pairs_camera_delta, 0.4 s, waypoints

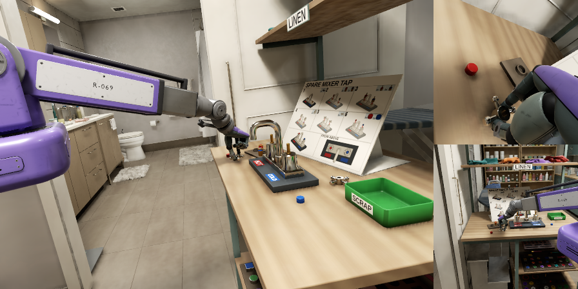R 79 45 1022, 14 97 22, 64 -25 72, 1, tips 15 32 122, 16 63 122, 7 33 70, -8 29 64, -17 31 57. Base. Camera 304, -13 -97 -22

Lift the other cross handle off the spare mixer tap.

position x=+1 y=+8 z=+2 rotation rx=-0.2 ry=-1.7 rz=-0.4 grip=+1 thumb thumb_x=-1 thumb_y=-1 thumb_z=+0 index index_x=+0 index_y=+1 index_z=+0 middle middle_x=+0 middle_y=+0 middle_z=+0 ring ring_x=+0 ring_y=+0 ring_z=+1 little little_x=-1 little_y=+0 little_z=+0 | base forward=+0 left=+0 turn_left=+0.0
